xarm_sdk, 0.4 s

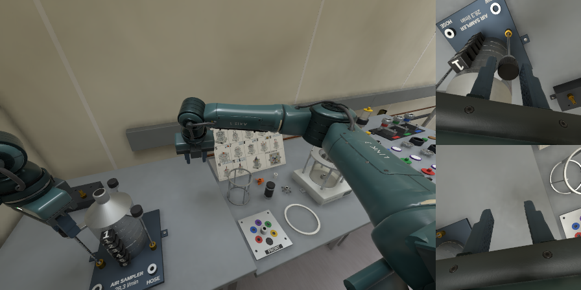R 546 -106 222, 34 -5 -94, -16 -99 -1, 42. L 411 223 216, 0 0 -100, 61 79 0, 32. Base. Camera 113 -30 573, 78 -28 -56, -34 -94 0
right.set_servo_cartesian([545.6, -106.2, 222.4, -179.7, -20.2, -9.5])
right.set_gripper_position(327)
left.set_servo_cartesian([411.3, 223.2, 216.4, -180.0, 0.1, 142.2])
left.set_gripper_position(251)
base.move(0.0, 0.0, 0.0)

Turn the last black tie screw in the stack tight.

right.set_servo_cartesian([545.5, -106.2, 222.4, -179.7, -20.2, -9.5])
left.set_servo_cartesian([411.3, 223.1, 216.4, -179.8, 0.1, 194.3])
